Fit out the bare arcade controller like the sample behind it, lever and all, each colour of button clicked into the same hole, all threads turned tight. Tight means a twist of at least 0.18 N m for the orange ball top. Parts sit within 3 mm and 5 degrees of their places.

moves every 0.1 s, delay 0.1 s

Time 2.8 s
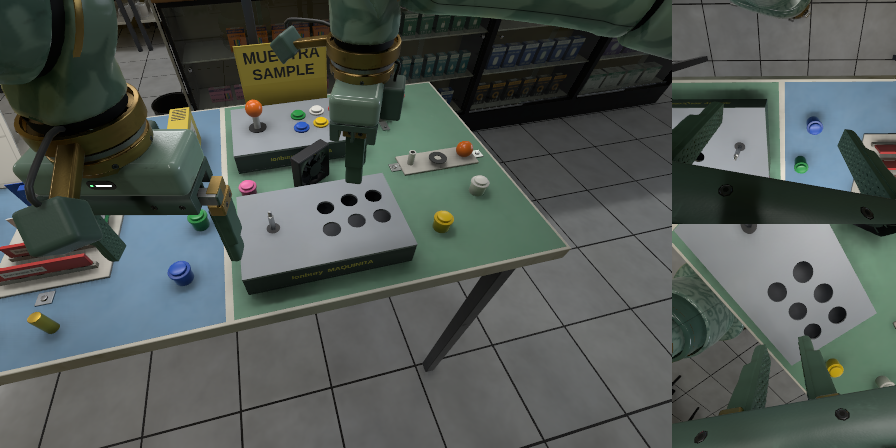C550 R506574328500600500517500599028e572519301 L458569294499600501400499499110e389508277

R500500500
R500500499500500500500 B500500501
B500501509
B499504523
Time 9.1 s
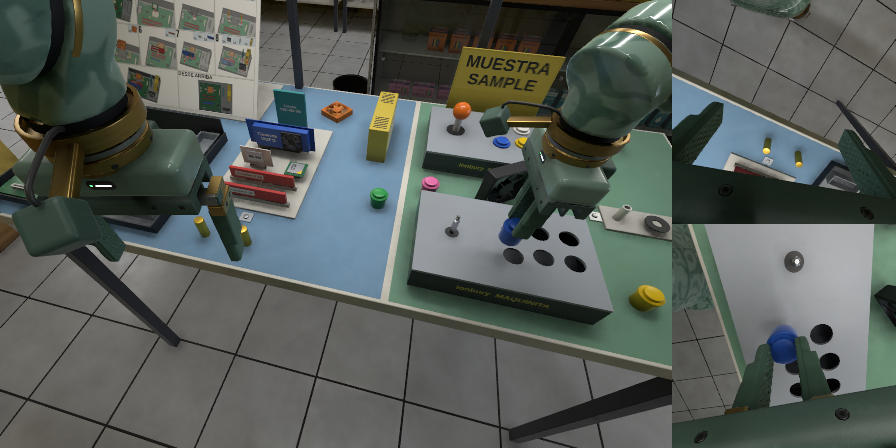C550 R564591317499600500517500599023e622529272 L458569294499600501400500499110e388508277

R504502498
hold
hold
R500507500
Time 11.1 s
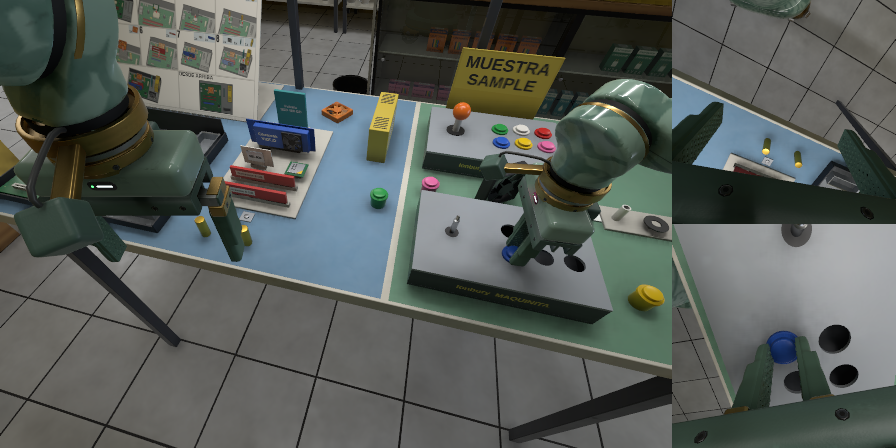C550 R567604316500600500517500599023e623535273 L458569294499600501400499499110e389508277

hold
hold
hold
R500499500500500500510
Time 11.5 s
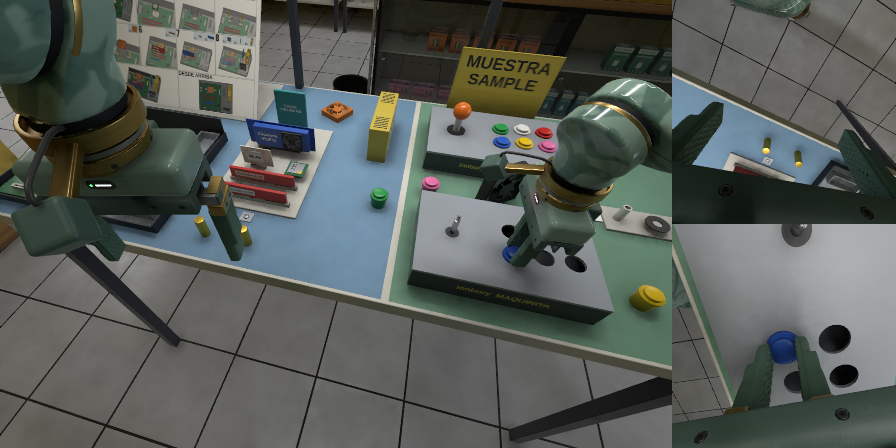C550 R567604315500600500517500599023e623535272 L458569294499600501400499499110e389508277

R500498501500500500506
R498488502
R493477505
R480474514
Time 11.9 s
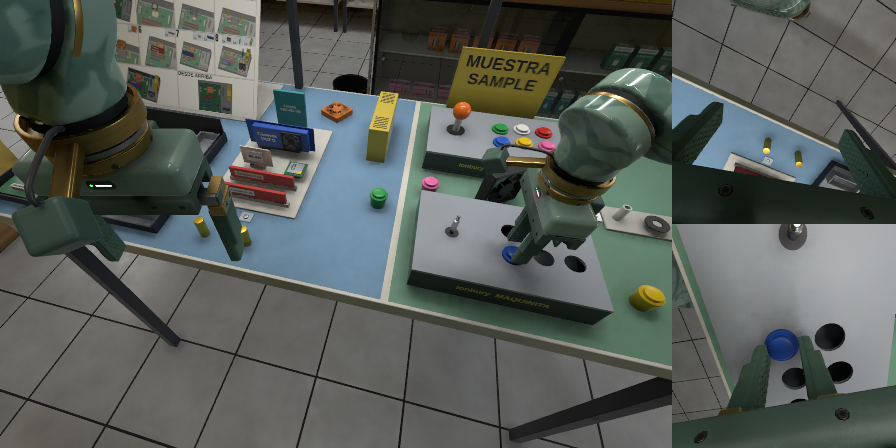C550 R565599317500600500517500599029e622532273 L458569294499600501400499499110e388508277

R468477524
R462484530
R460491532
R460498532
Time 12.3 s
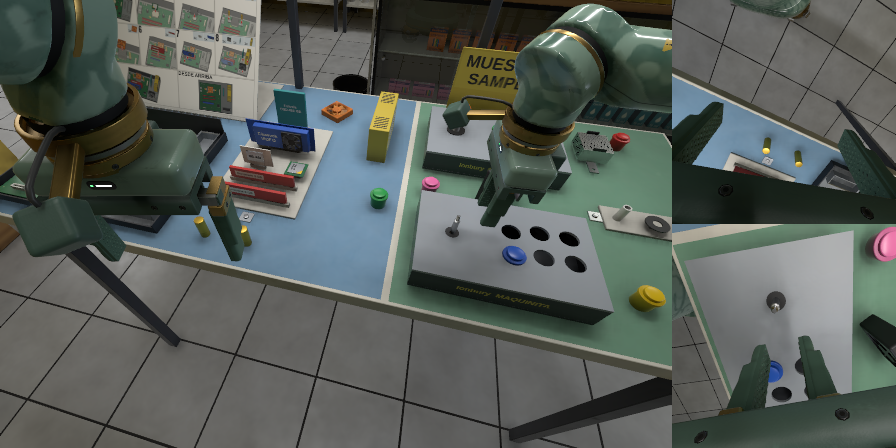C550 R550592329500600500517500599029e608528287 L458569294499600501400499499110e389508277

R459503532
R460509532
R461514532
R462518531
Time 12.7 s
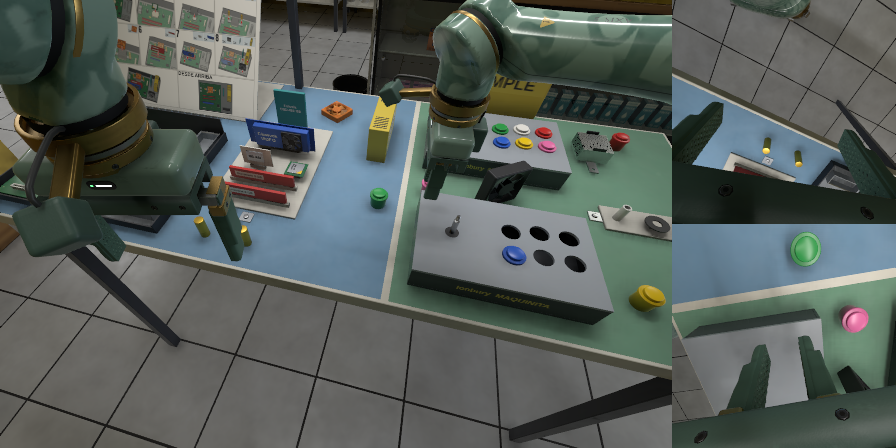C550 R532595343500600500517500599029e588531299 L458569294499600501400499499110e389508277

R465518528
R473515522
R482511515
R491506508
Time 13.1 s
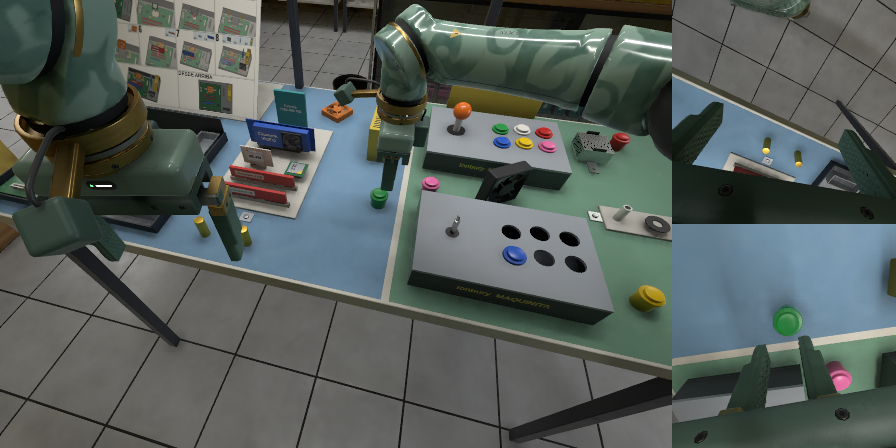C550 R520602353500600500517500599029e572535303 L458569294499600501400499499110e389508277

hold
R501500500500500501500
hold
R501500500500500500500
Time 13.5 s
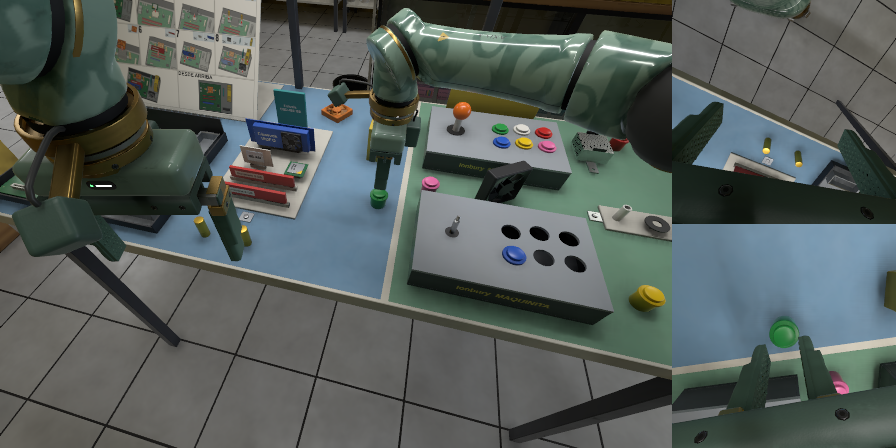C550 R519602354500600500517500599029e571536304 L458569294499600501400499499110e388508277

hold
R500501499
R500509500
R500517500
R500518500
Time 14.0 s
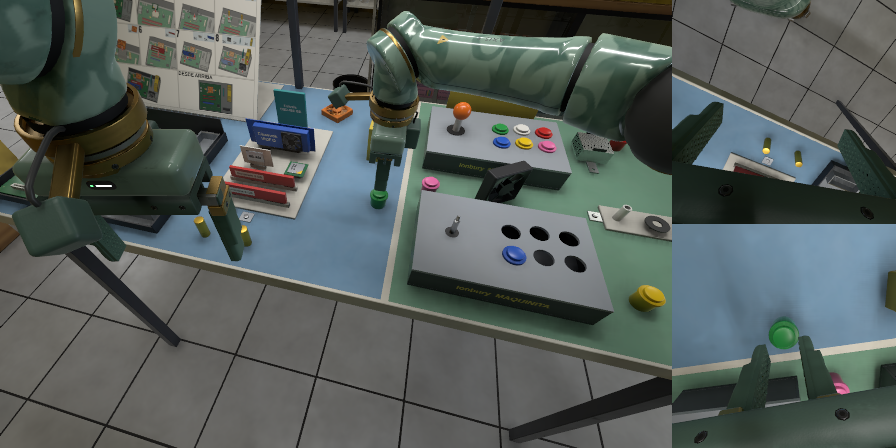C550 R519605354500600500517500599029e570538304 L458569294499600501400499499110e389508277

R500515500
R500508500
hold
hold
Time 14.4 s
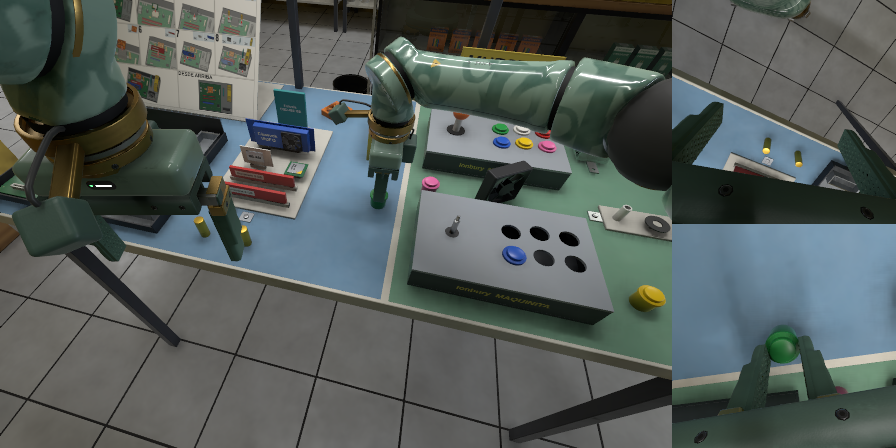C550 R519610354500600500517500599029e570541304 L458569294499600501400499499110e389508277

R500499499500500500483
hold
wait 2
R500498499
R502486498
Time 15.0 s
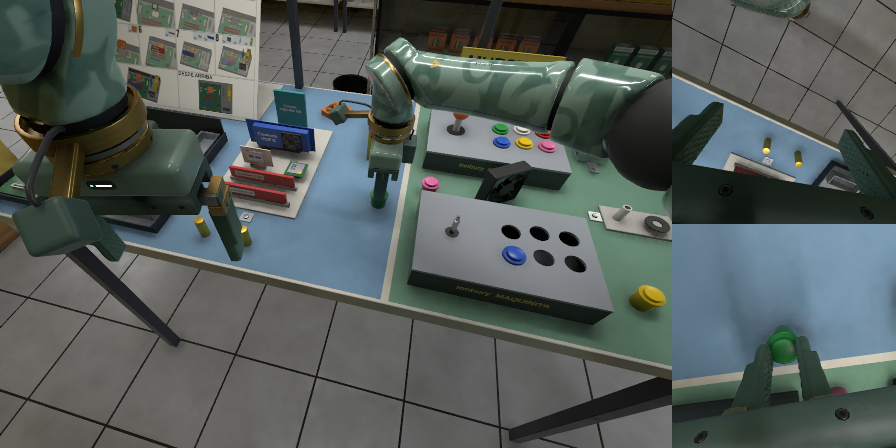C550 R519610354500600500517500599023e570541304 L458569294499600501400499499110e389508277

R506473496
R516463491
R527460485
R536464480
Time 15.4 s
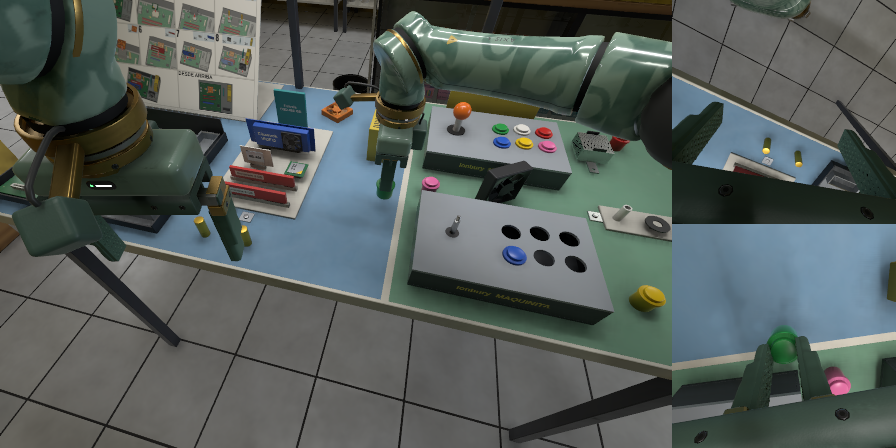C550 R524598351500600500517500599023e579532302 L458569294500600501400500499110e389508277

R541472477
R544478476
R546483475
R547492474
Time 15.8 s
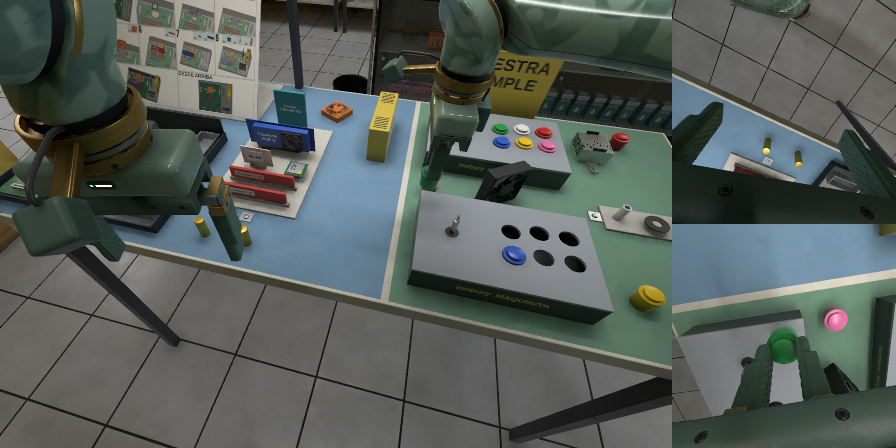C550 R542586342499600501517500599023e599525293 L458569294500600501400500499110e388508277

R548501474500500499500
R547510475
R543517477
R532518482
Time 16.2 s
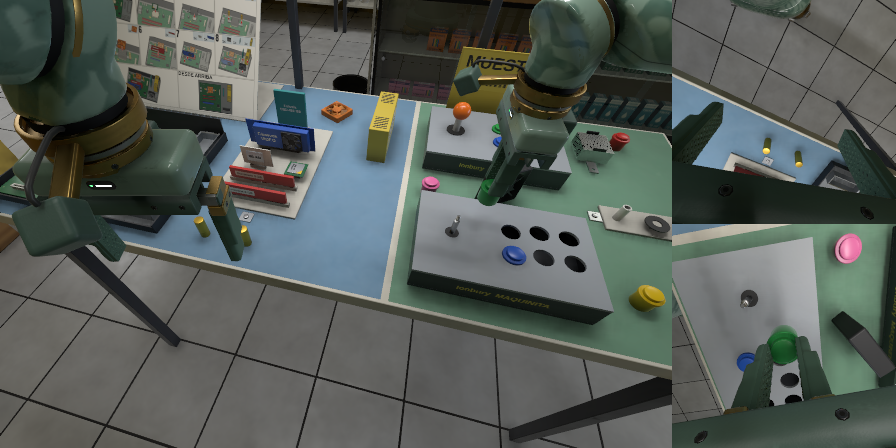C550 R562588331500600501517499599023e616527279 L458569294500600501400500499110e388508277

R519516489
R508509495
hold
hold
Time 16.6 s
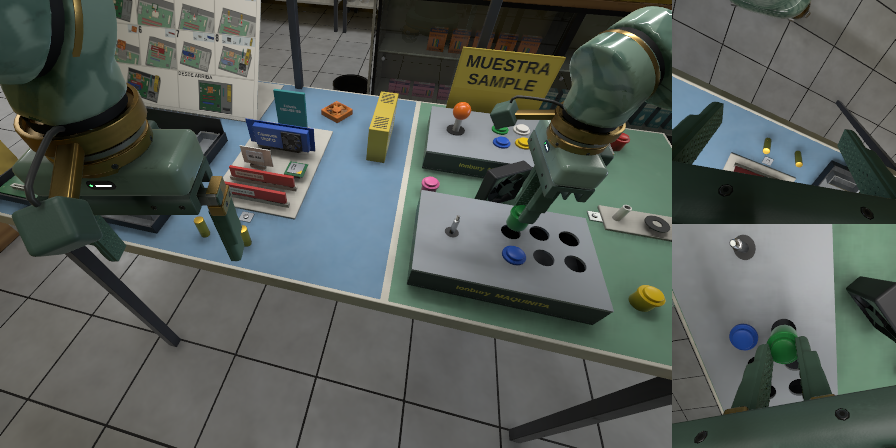C550 R569594327500600500517500599023e620529276 L458569294499600501400499499110e388508277

hold
hold
R500503500
R500507500
R500508500
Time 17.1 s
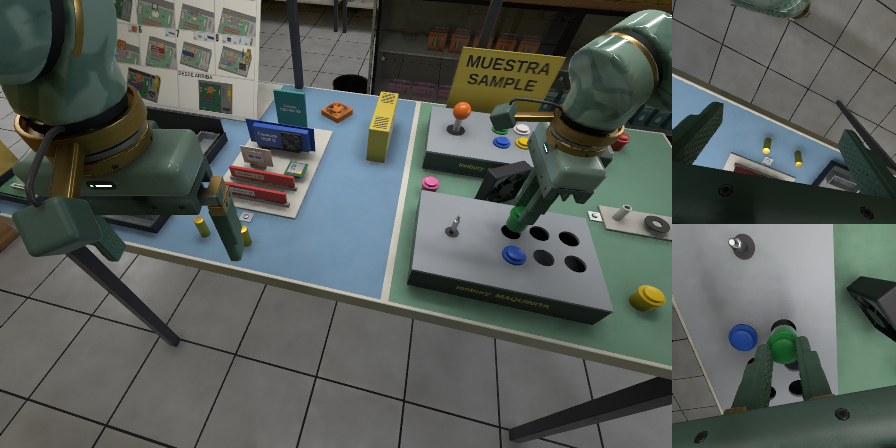C550 R569595327500600500517500599023e620530276 L458569294499600501400499499110e388508277

R500508499
R500509499
R500510500
R500511500
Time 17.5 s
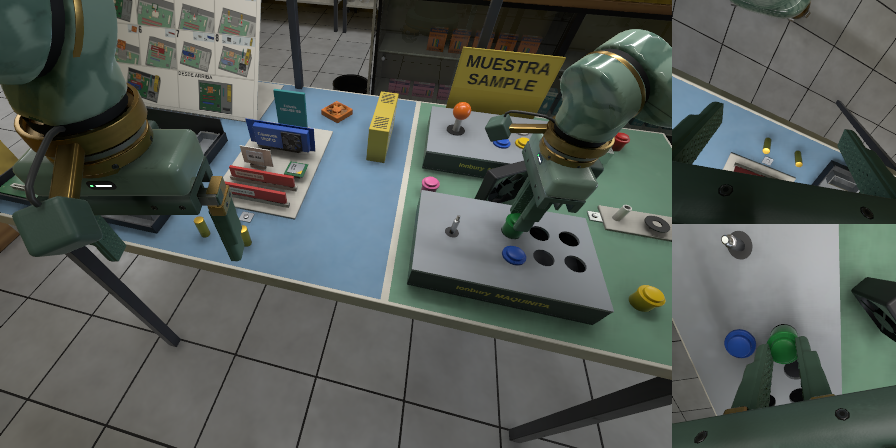C550 R569599327500600500517500599023e619532277 L458569294499600501400499499110e388508277

R500512499
R500512499
R500512499
R500510500
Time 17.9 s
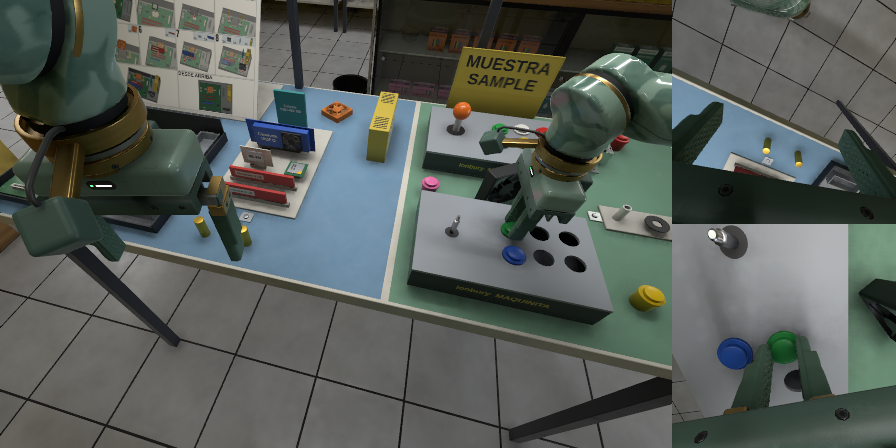C550 R569604327500600500517500599023e619534277 L458569294499600501400499499110e388508277

R500511500
hold
hold
R500505500
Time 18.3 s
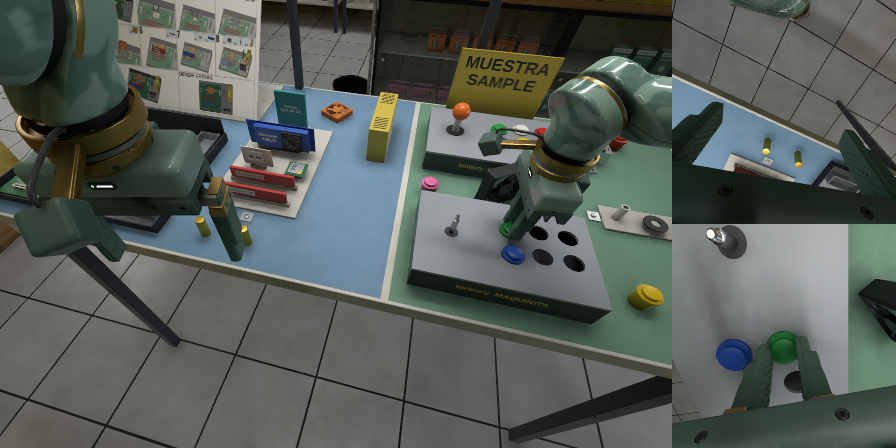C550 R569604328500600501517499599023e619534278 L458569294499600501400499499110e389509278

R500499500
R500498500
hold
R500498500
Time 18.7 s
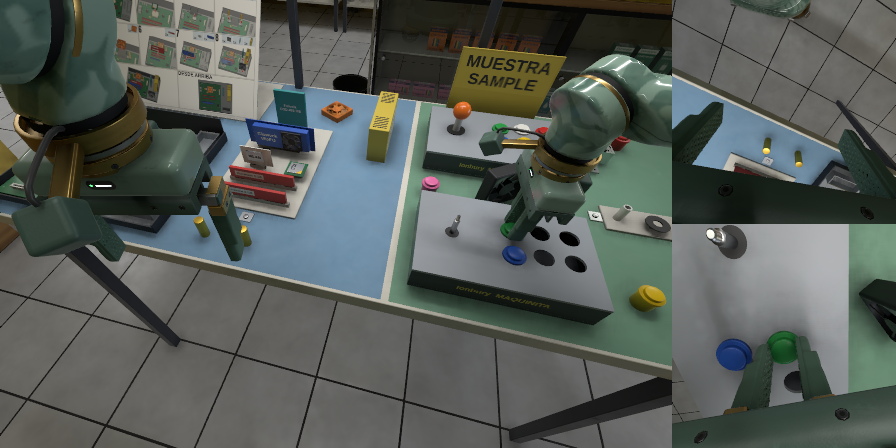C550 R569604327500600500517499599023e619534277 L458569294499600501400499499110e388508277

hold
R500498500500500500510
R500499500500500500505
R500498500
R498491503
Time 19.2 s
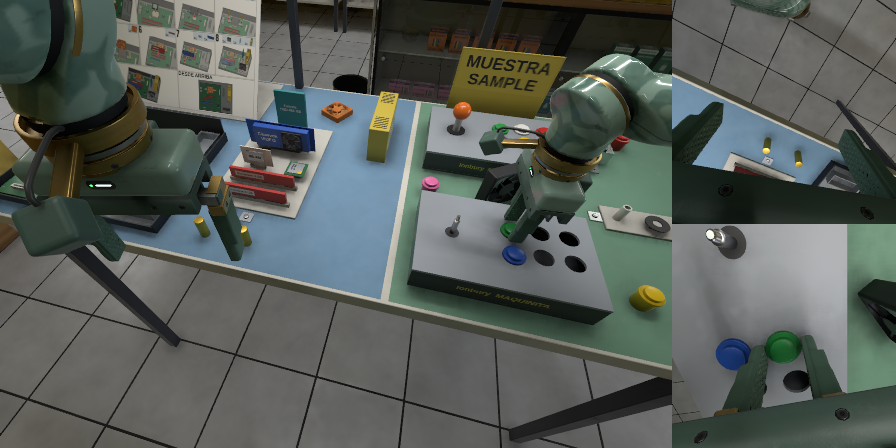C550 R569604327500600501517499599028e619534277 L458569294499600501400499499110e388508277

R493482509
R482486523
R473495537
R468500543
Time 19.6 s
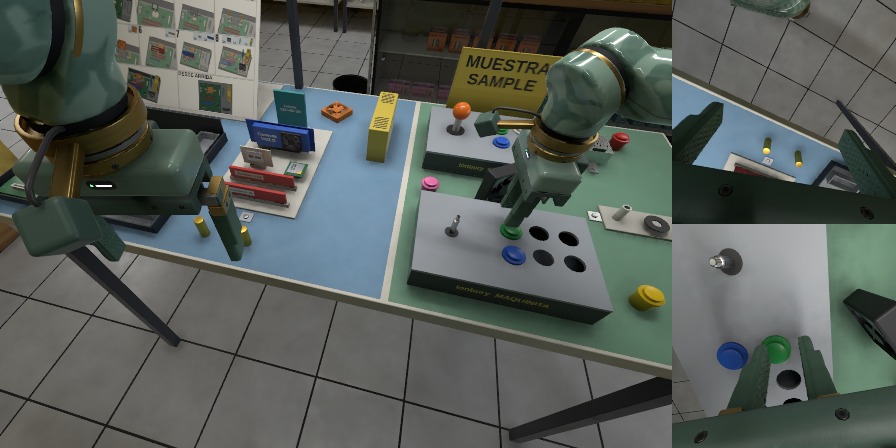C550 R564598335500600500517500599028e611532285 L458569294499600501400499499110e388508277

R468500544
R469500543500500501500
R470502541
R477508531
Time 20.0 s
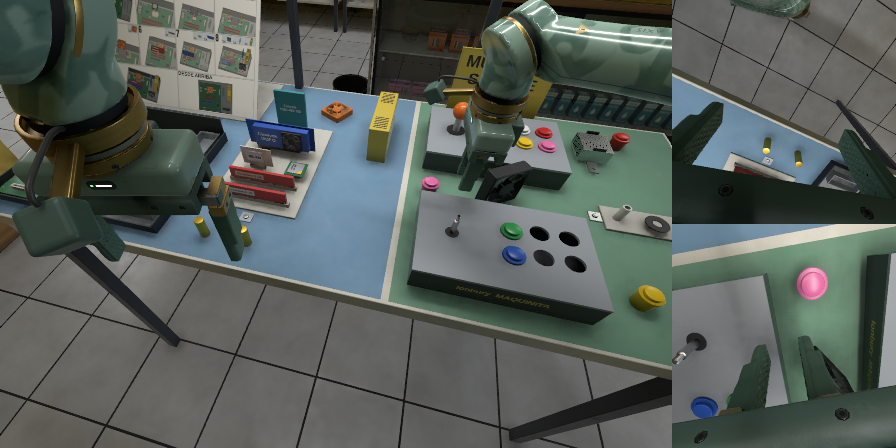C550 R550599354500600499517501599028e590533298 L458569294499600501400499499110e389508277

R485511520
R493508510
hold
hold
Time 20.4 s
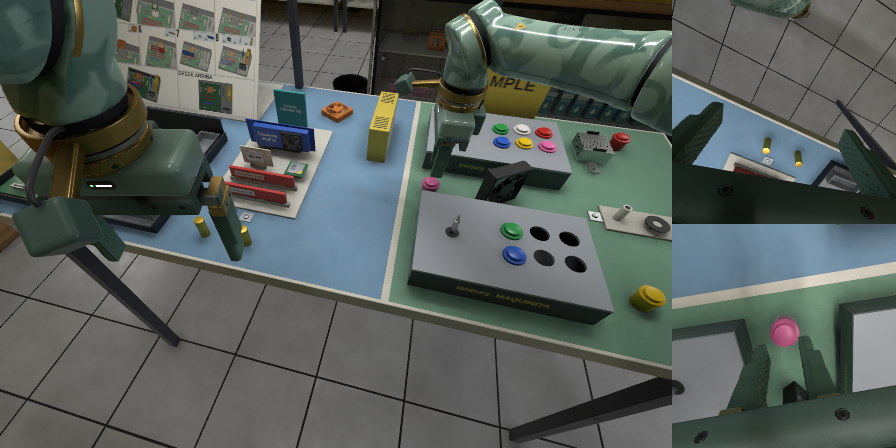C550 R545602362500600500517500599028e583536301 L458569294499600501400499499110e389508277

hold
R501510499
R501520499
R501521499
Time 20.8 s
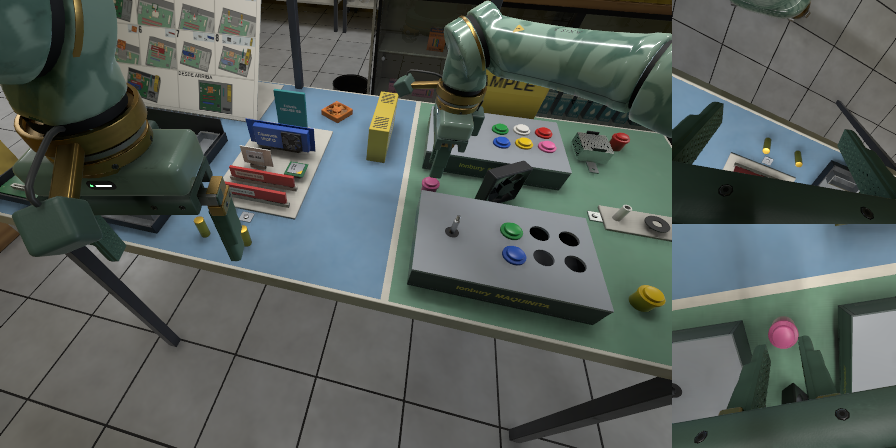C550 R545605361500600500517500599028e583538301 L458569294499600501400499499110e389508277

R501515500
R500508500
R500502499
hold
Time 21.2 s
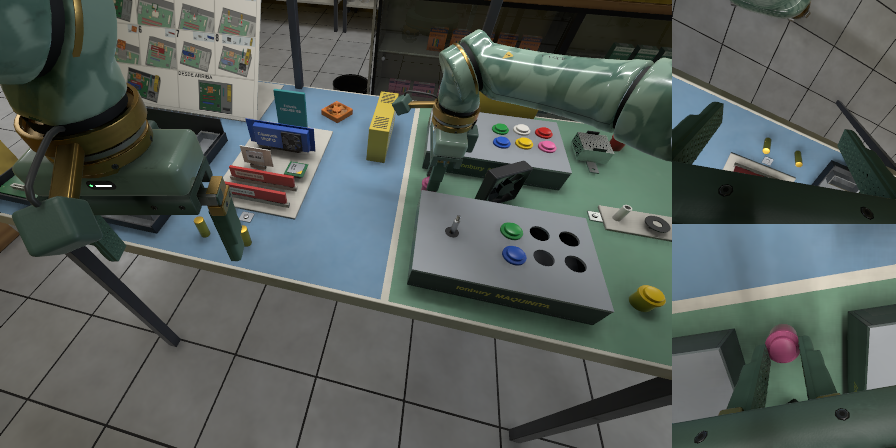C550 R545611362500600500517500599028e582540301 L458569294499600501400499499110e388508277

hold
hold
R500501500500500500484
hold
hold
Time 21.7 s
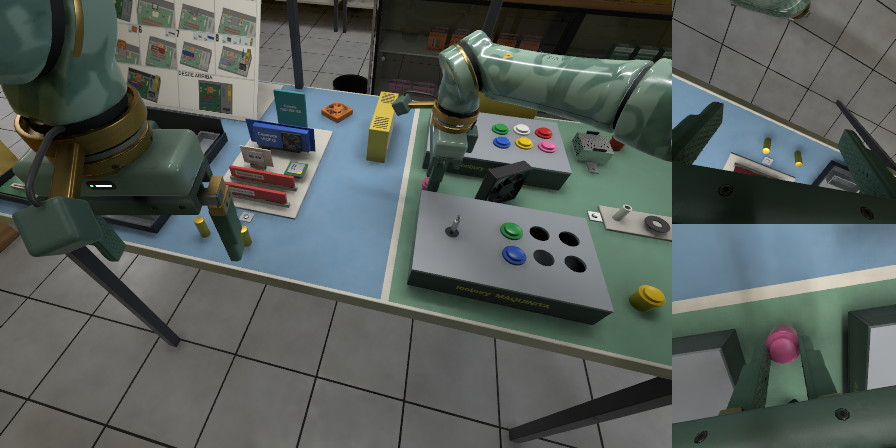C550 R545611362500600500517500599024e582541301 L458569294499600501400499499110e389508277

hold
R501493499
R502480498
R505466494
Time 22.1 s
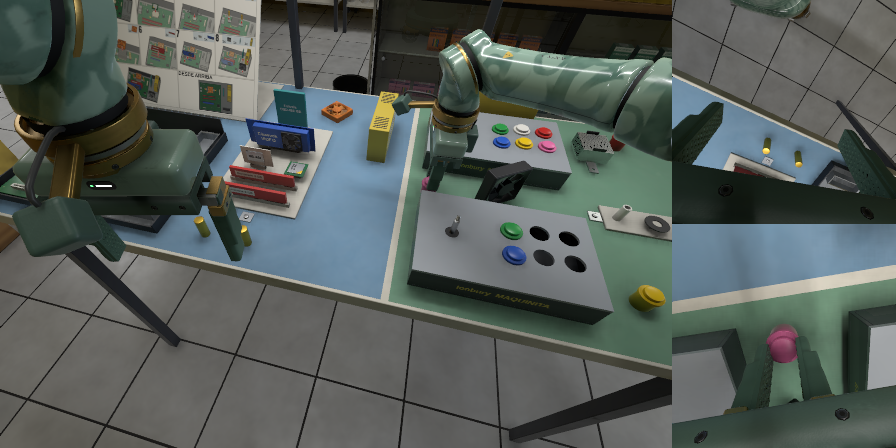C550 R545609361500600500517500599023e584538301 L458569294499600501400499499110e388508277

R509456488
R516456480
R524464471
R531475465
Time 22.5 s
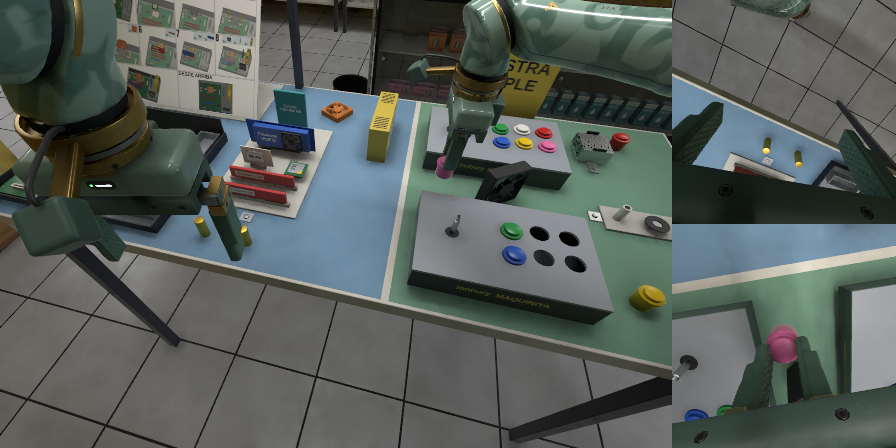C550 R551591355500600501517499599023e596527295 L458569294500600501400500499110e389508277

R534485461
R535495459
R535503459499500499500
R536507459
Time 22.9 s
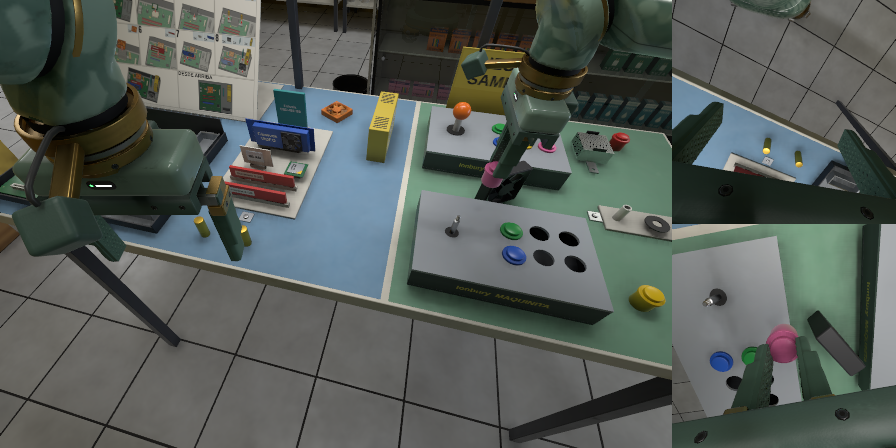C550 R565586338500600501517499599023e614526281 L458569294500600501400500499110e388508277

R536508459
R535509459
R535509460
R529509466
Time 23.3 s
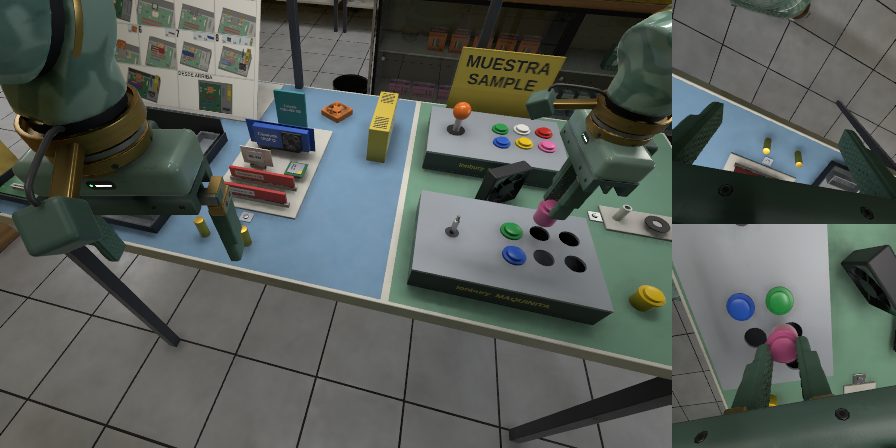C550 R581590321500600501517499599023e628529263 L458569294500600501400500499110e388508277

R520510476
R511508487
R504504495
hold
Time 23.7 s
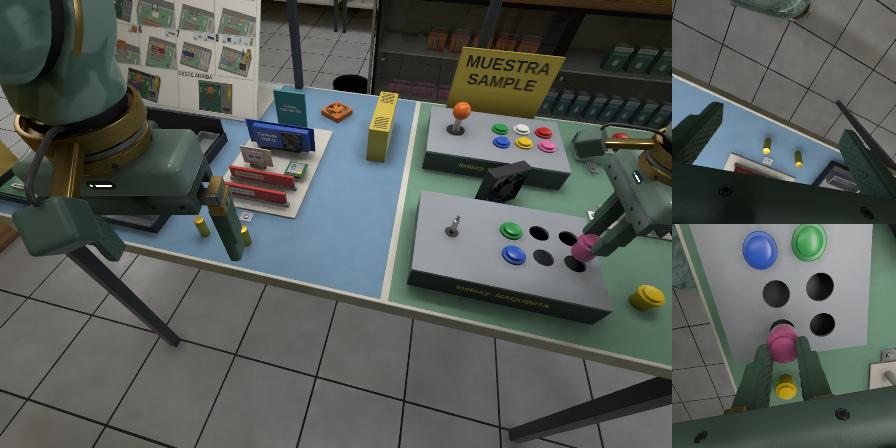C550 R588593312500600500517500599023e632532255 L458569294499600501400499499110e388508277

hold
hold
R501504500
R501509500
R501509499
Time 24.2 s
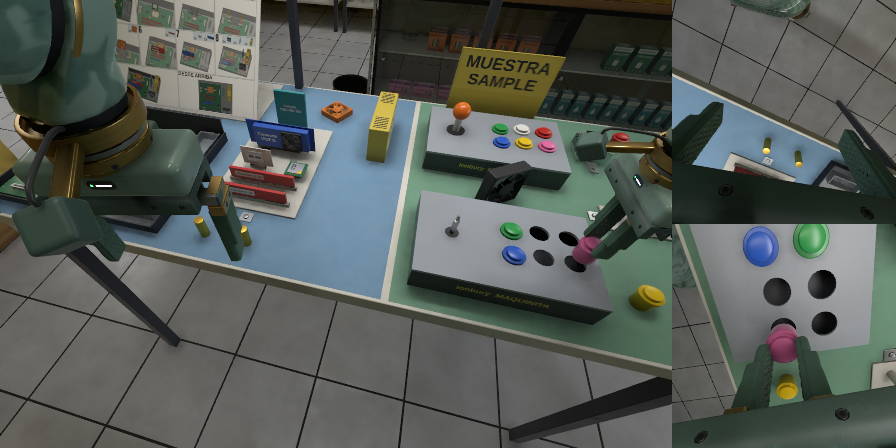C550 R589595312500600500517500599023e632533255 L458569294499600501400499499110e388508277

R500508499
R500509499
R500510500
R500511500
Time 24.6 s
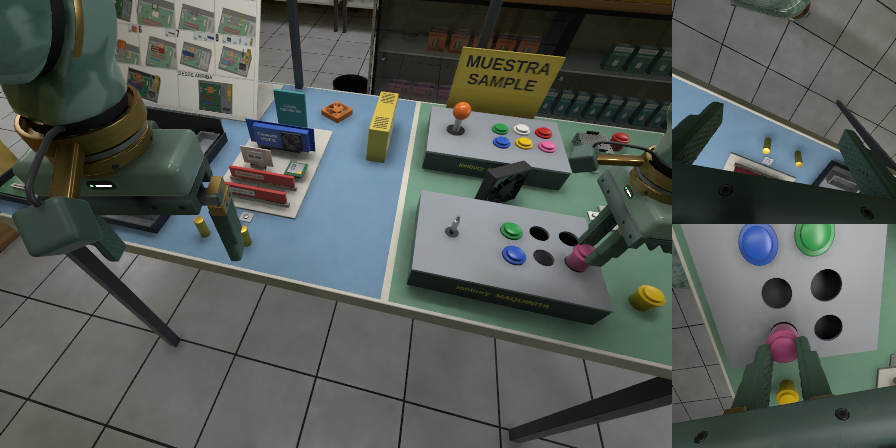C550 R589599312500600500517500599023e632534256 L458569294499600501400499499110e388508277

R500512500
R500512500
R500512500
R500510500
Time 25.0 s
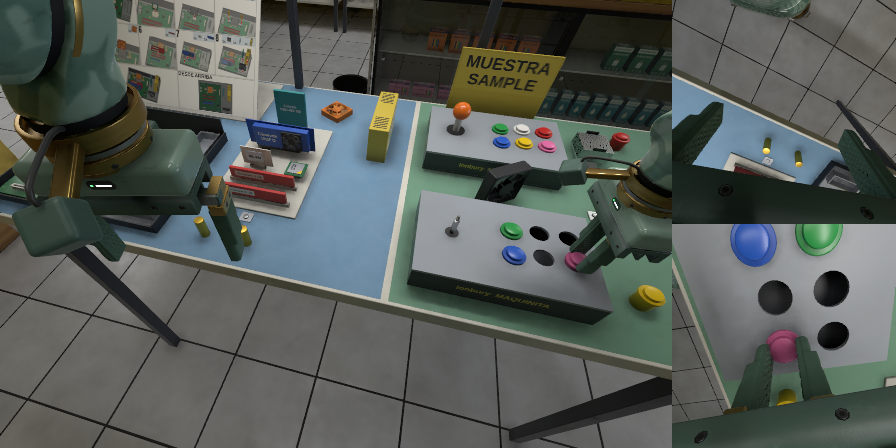C550 R589604312500600500517500599023e632535256 L458569294499600501400499499110e389508277

R500511500
hold
hold
R501505500
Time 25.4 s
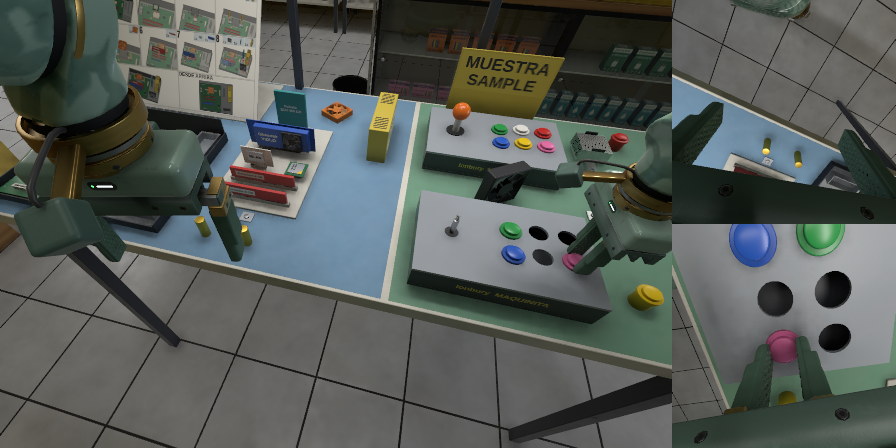C550 R589604313500600500517500599023e632535257 L458569294500600501400500499110e389509278

R501499500
R500498500
R500498500
hold
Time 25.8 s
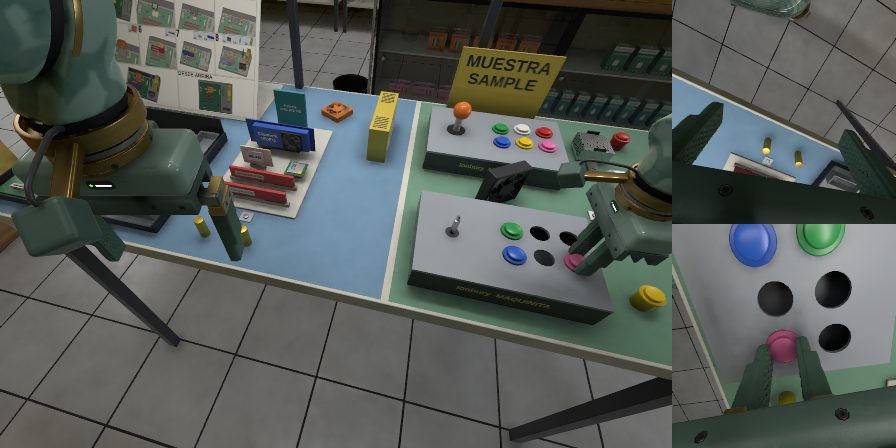C550 R589604312500600500517500599023e632535256 L458569294499600501400499499110e388508277

hold
R500499500500500500510
R501498500500500500505
R503490498
R509482496
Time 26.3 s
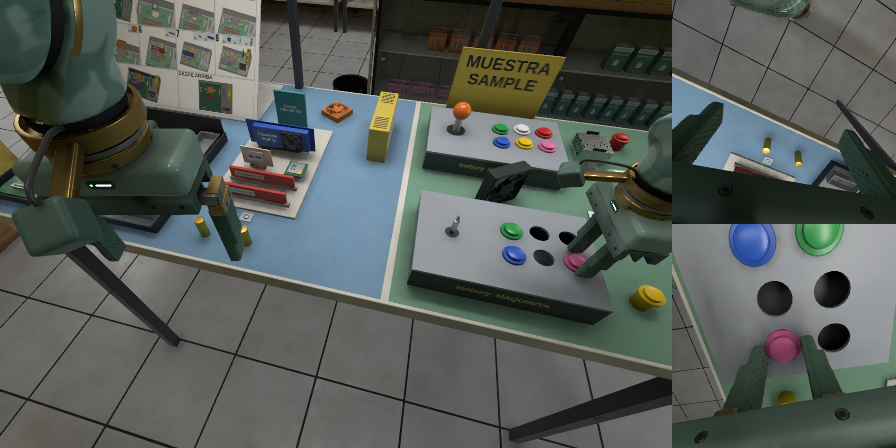C550 R589603312500600500517500599028e632535255 L458569294499600501400499499110e388508277

R524487490
R539496485
R546504482
R544507483
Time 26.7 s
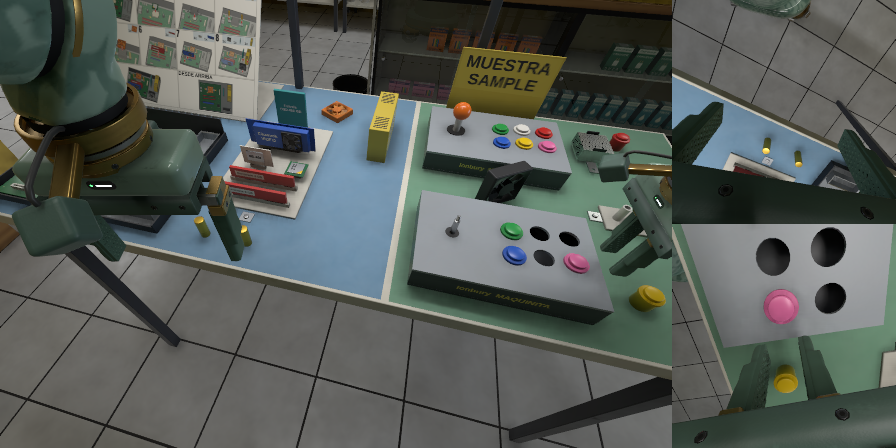C550 R601599308500600500517500599028e636537242 L458569294499600501400500499110e388508277

R534508487
R522507492
R511504496
hold
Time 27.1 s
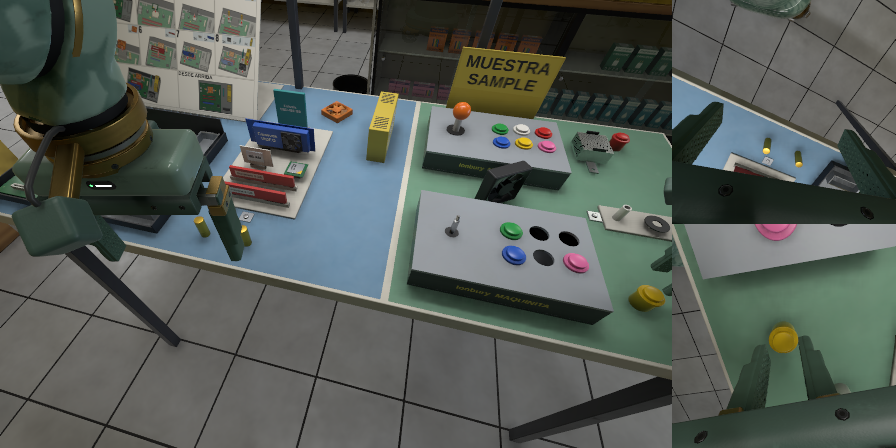C550 R614602303500600500517500599028e638539235 L458569294499600501400500499110e388508277

hold
hold
hold
R500510499
R501519499
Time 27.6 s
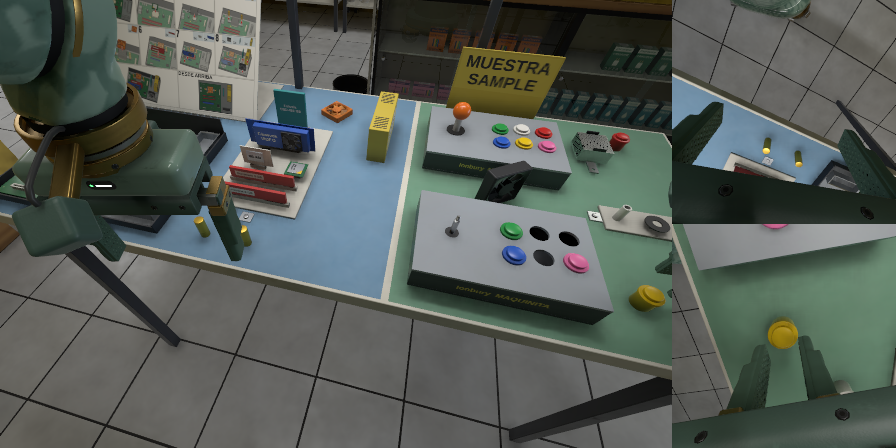C550 R615603303500600500517500599028e638539235 L458569294499600501400499499110e388508277

R501519499
R500514499501500500500
R500507499
R500502499
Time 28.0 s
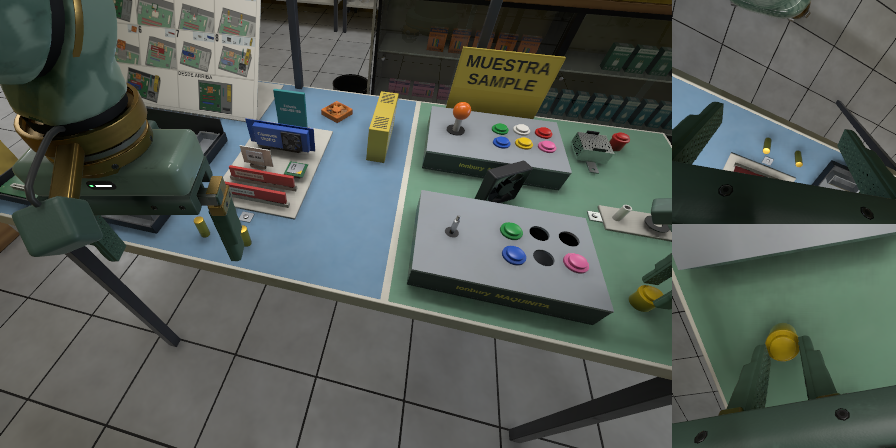C550 R615610302500600500517500599028e638540235 L458569294499600501400499499110e388508277

hold
R500500500500500500484
hold
hold
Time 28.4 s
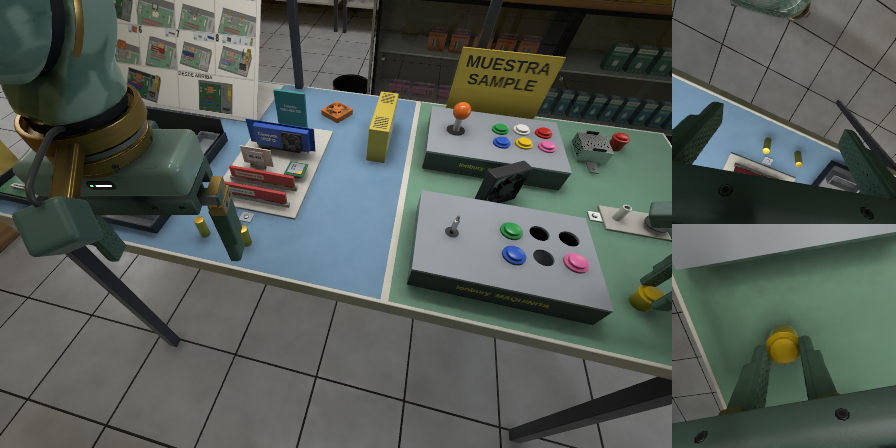C550 R615610302500600500517500599024e638540235 L458569294499600501400499499110e388508277

hold
R500499500
R499489500
R496477501
R486468504
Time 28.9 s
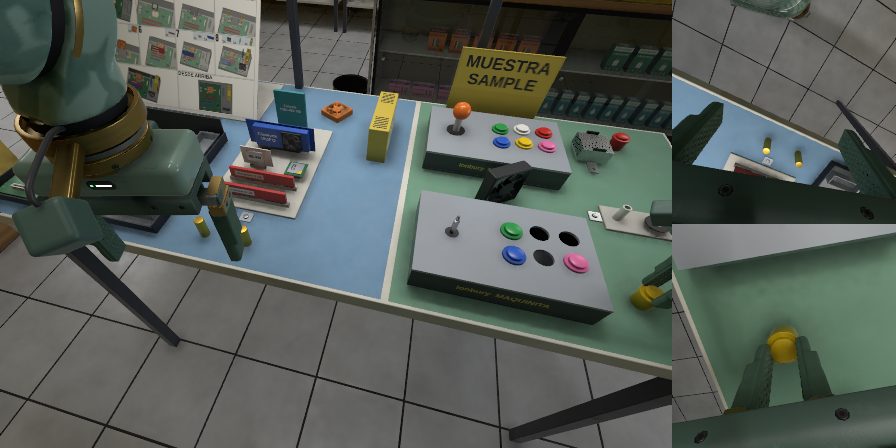C550 R614607302500600500517500599023e638539235 L458569294499600501400499499110e388508277

R476465507
R468470510
R462477512e495487529
R458487514e492485534
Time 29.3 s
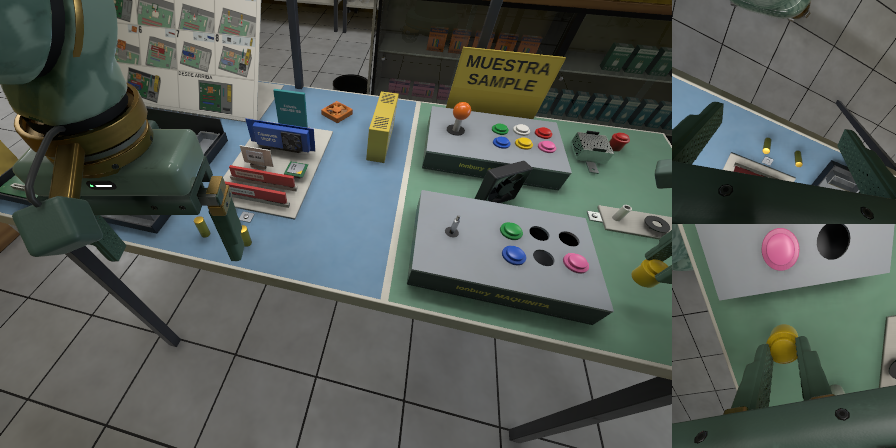C550 R603594306500600500517500599023e636536244 L458569294499600501400499499110e388508277

R456495515
R456499515
R460500513
R470503509
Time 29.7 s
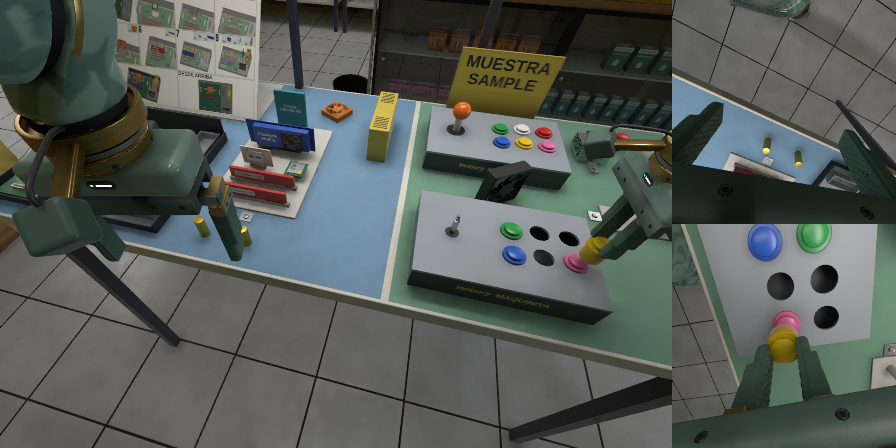C550 R584592313501600500517500599023e630531259 L458569294499600501400499499110e389508277

R482506506
R492505503
hold
hold
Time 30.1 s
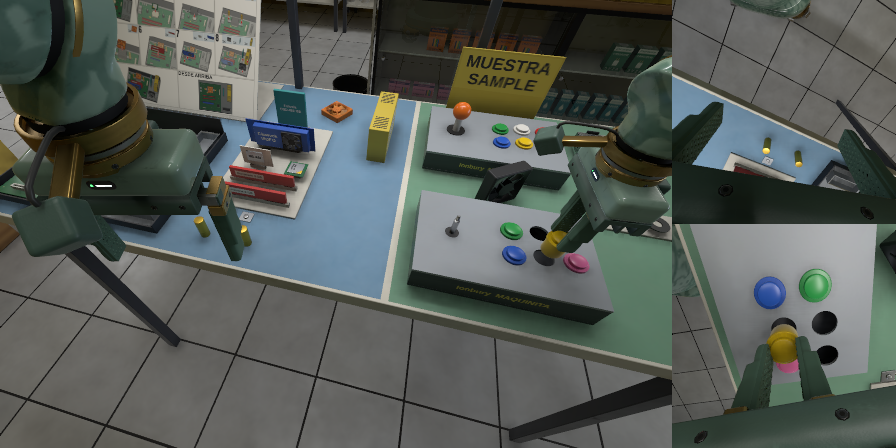C550 R577594315500600500517500599023e628531264 L458569294499600501400499499110e388508277

hold
hold
R501504499
R501508499
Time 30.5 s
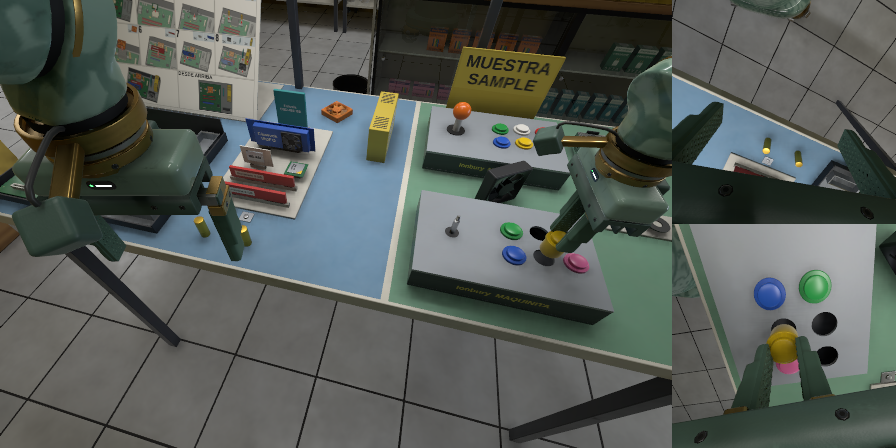C550 R578594315500600500517500599023e628531263 L458569294499600501400499499110e388508277

R500509499
R500508500
R500508500
R500510499
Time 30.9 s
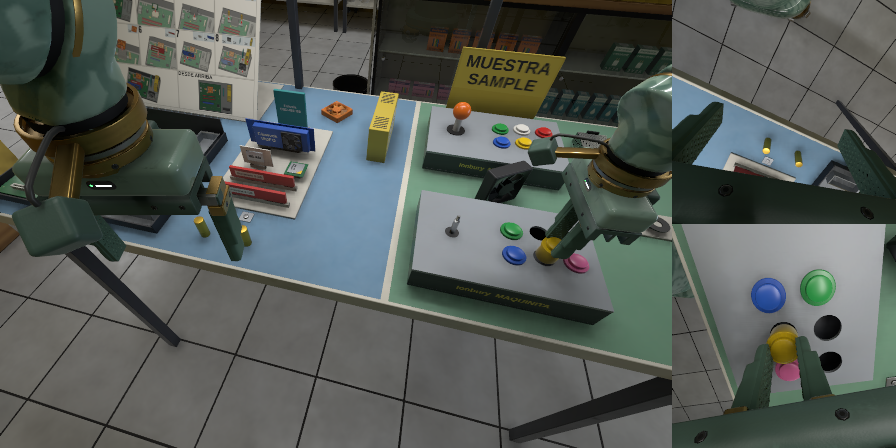C550 R578598315500600500517500599023e628533264 L458569294499600501400499499110e388508277

R500511499
R500512500
R500512500
R500512500
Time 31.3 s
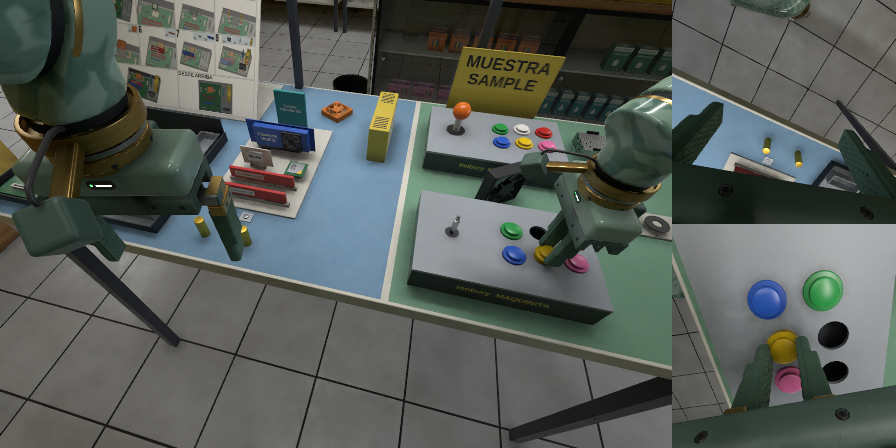C550 R578604315500600500517500599023e628535264 L458569294499600501400499499110e388508277

R500510500
R500512499
hold
hold
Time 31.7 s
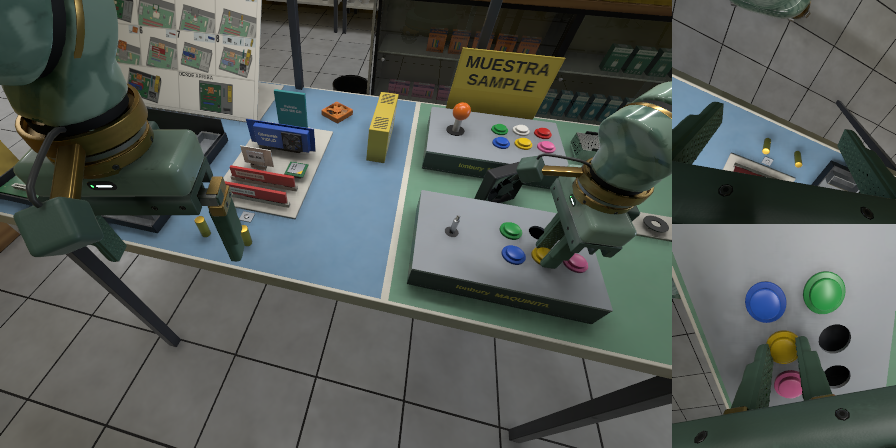C550 R578604315500600500517499599023e628535265 L458569294500600501400500499110e389509278

R501505499
R501500499
R500498499
hold
